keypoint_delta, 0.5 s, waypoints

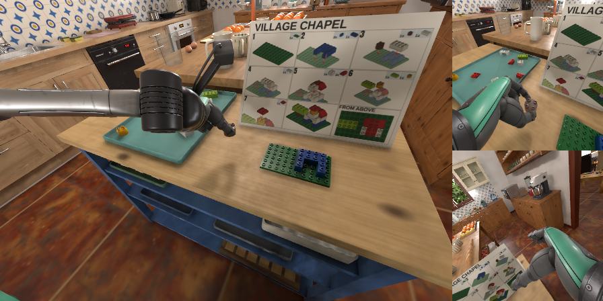R 393 -89 140, -22 54 81, 97 1 26, 96, tips 15 -12 123, 21 106 124, 4 106 125, -13 107 122, -28 104 102. L -19 245 339, 52 81 25, 42 1 -91, 15, tips 15 -26 124, 17 -66 125, 7 -45 62, -10 -43 56, -22 -41 51. Base. Head 16 26. Camera 336, -6 69 72, 100 9 0

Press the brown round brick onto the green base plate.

R500500500 L597528488501499480522500457t504476492i503523492m500501501r500501500l500500500 B500500500 E499500
